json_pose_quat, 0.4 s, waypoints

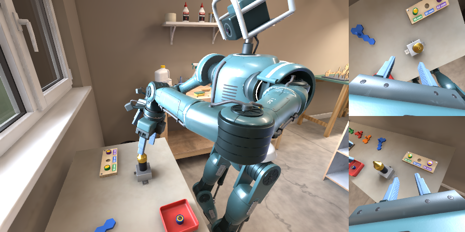R 460 -156 164, 56 47 -68, 64 -77 0, 42. L 452 71 182, 23 -12 -97, -63 -78 -6, 62. Base. Camera 501 592 526, -26 -88 -41, -96 29 -1
{"right": {"position": [0.460, -0.156, 0.164], "rotation": [0.136, -0.863, -0.311, -0.375], "gripper": 0.042}, "left": {"position": [0.452, 0.071, 0.182], "rotation": [0.016, 0.934, -0.334, 0.129], "gripper": 0.062}, "base": [0.000, 0.000, 0.000]}

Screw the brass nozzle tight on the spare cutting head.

{"left": {"position": [0.438, 0.116, 0.195], "rotation": [0.053, 0.940, -0.246, 0.228]}}
